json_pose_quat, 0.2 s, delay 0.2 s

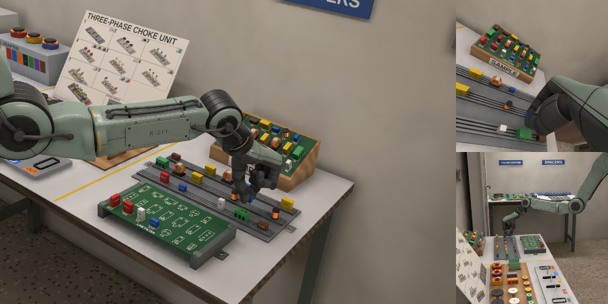R 728 44 61, 5 1 -100, 97 23 5, 0, tips 19 44 148, 22 66 150, 8 52 81, -13 49 72. Base. Camera 213 -753 628, 44 78 -45, 89 -43 12
{"arm": {"position": [0.728, 0.044, 0.061], "rotation": [0.014, 0.621, 0.784, 0.020], "gripper": 0.000, "thumb": [0.019, 0.044, 0.148], "index": [0.022, 0.066, 0.150], "middle": [0.008, 0.052, 0.081], "ring": [-0.013, 0.049, 0.072]}, "base": [0.000, 0.000, 0.000]}

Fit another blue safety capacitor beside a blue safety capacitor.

{"arm": {"position": [0.667, 0.021, 0.076], "rotation": [0.019, 0.780, 0.625, 0.013], "thumb": [0.021, 0.060, 0.143], "index": [0.025, 0.049, 0.144], "middle": [0.008, 0.052, 0.077], "ring": [-0.013, 0.050, 0.069]}}
